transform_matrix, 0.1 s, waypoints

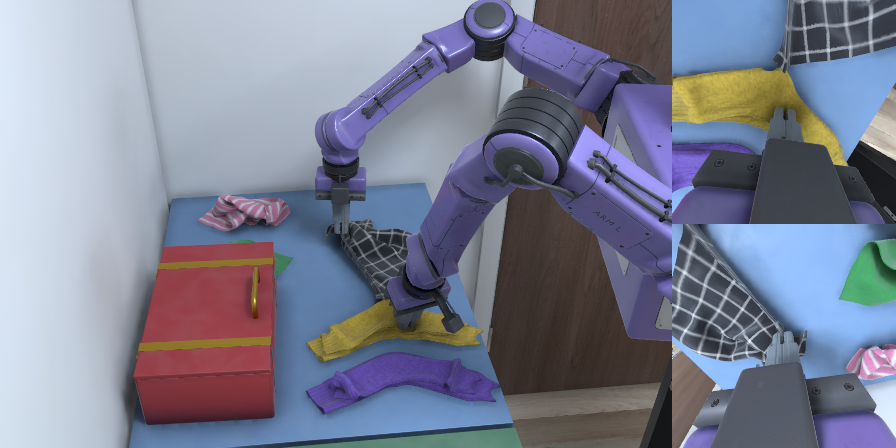R 572 -227 66, 1 0 -100, 100 5 1, 3. L 436 -14 19, 17 -31 -93, -89 -47 -1, 4. Base. Camera 435 950 890, 10 -82 -57, -99 -11 -2
right matrix: -0.047 0.999 0.006 0.572 0.999 0.047 0.000 -0.227 0.000 0.006 -1.000 0.066; gripper: 0.003
left matrix: 0.433 -0.885 0.170 0.436 -0.828 -0.465 -0.314 -0.014 0.357 -0.005 -0.934 0.019; gripper: 0.004
base: 0.000 0.000 0.000

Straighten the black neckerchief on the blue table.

right matrix: -0.043 0.999 0.010 0.576 0.999 0.043 -0.009 -0.230 -0.009 0.010 -1.000 0.065; gripper: 0.005
left matrix: 0.443 -0.882 0.161 0.434 -0.830 -0.471 -0.299 -0.012 0.340 -0.001 -0.941 0.009; gripper: 0.007
